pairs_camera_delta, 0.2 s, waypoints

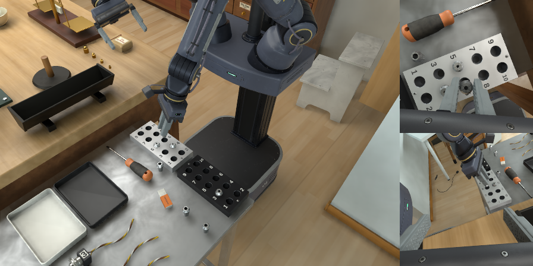R -230 -311 1005, 57 82 2, -79 56 -25, 110. L -116 -14 984, -33 73 60, -36 -69 63, 20. Camera 787, 3 -69 -73

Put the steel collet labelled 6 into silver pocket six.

R: rotation rx=+0.0 ry=-0.1 rz=+0.0 | L: position x=+1 y=+1 z=-1 grip=-6
